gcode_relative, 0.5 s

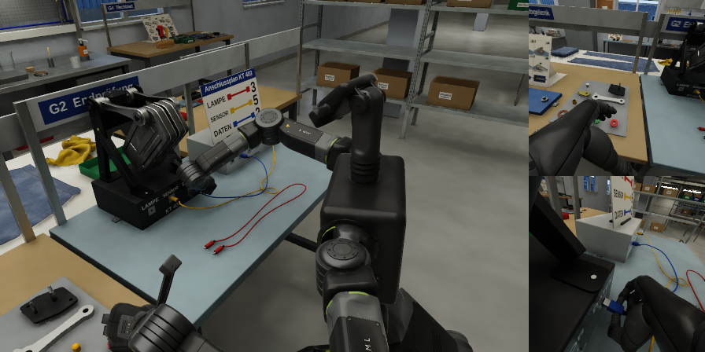R 604 -239 36, 42 -15 -89, -26 -97 4, 4, tips 17 33 106, 18 59 108, 7 45 62, -10 43 56, -22 42 51. L 380 371 171, 11 -63 -76, -98 -17 0, 96, tips 15 12 123, 21 -106 124, 4 -106 125, -13 -107 122, -28 -104 102. Base. Camera 20 753 757, 27 -82 -50, -95 -31 0

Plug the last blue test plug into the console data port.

T1 G91 G1 X4.2 Y-1.3 Z3.8 A0.0 B0.0 C0.0 S0.0
T1 M100 (thumb) 0.2 2.4 -0.4
T1 M100 (index) 0.4 -2.8 -1.2
T2 G91 G1 X-0.3 Y0.1 Z0.1
